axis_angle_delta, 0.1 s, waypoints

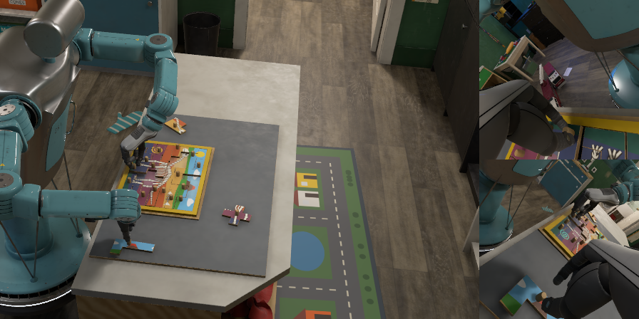R 491 -385 61, 0 1 -100, -7 100 1, 13, tips 15 27 125, 15 66 126, 6 44 74. L 434 -81 53, 0 0 -100, 71 71 0, 1, tips 15 -35 125, 16 -57 126, 6 -44 68. Base. Camera 842 -1584 1271, -4 79 -61, 99 10 6

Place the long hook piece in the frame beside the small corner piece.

right position: -0.1 -0.2 -0.7; rotation: -0.49 0.57 -0.66 0.6; gripper: 1.3; thumb: 0.0 0.0 0.0; index: 0.0 -0.1 -0.1; middle: 0.0 0.0 0.0
left position: 0.0 0.1 0.0; rotation: -0.73 -0.68 -0.10 0.1; gripper: 0.0; thumb: 0.0 -0.4 -0.1; index: 0.0 0.4 -0.1; middle: 0.0 0.0 0.0
base: -0.1 0.0 0.0
